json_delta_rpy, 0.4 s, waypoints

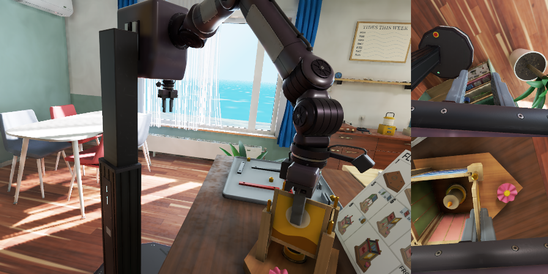R -84 -734 158, 0 1 -100, -98 -20 0, 3. L 298 235 217, 0 0 -100, 100 1 0, 36. Base. Camera -528 -886 422, 70 67 -25, 70 -71 7

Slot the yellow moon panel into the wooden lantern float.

{"right": {"position": {"x": -0.6, "y": -1.3, "z": -45.2}, "rotation": {"roll": -0.3, "pitch": 0.1, "yaw": 0.0}, "grip": 0.00}, "left": {"position": {"x": 0.1, "y": 0.5, "z": -0.2}}, "base": {"forward": 0.0, "left": 0.1, "turn_left": 0.0}}
